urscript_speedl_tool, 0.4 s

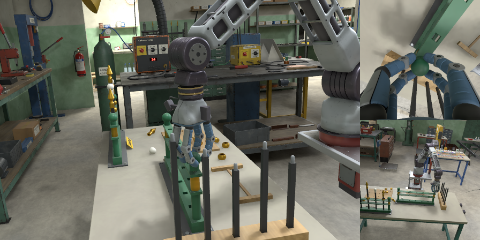R 18 301 746, 0 100 0, 70 0 71, 13, tips 19 -14 146, 18 14 146, -18 15 146, -18 -16 146. Base. Camera 505, -1 26 96, 100 5 0

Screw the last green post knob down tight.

speedl(in_tool([0.000, -0.001, -0.002, 0.00, 0.00, -0.02]), a=5)
rq_move(179)
set_thumb([-0.002, -0.031, 0.001])
set_index([0.000, 0.034, 0.000])
set_middle([0.000, 0.032, 0.001])
set_ring([0.000, -0.029, 0.001])
set_base([0.000, 0.000, 0.000])
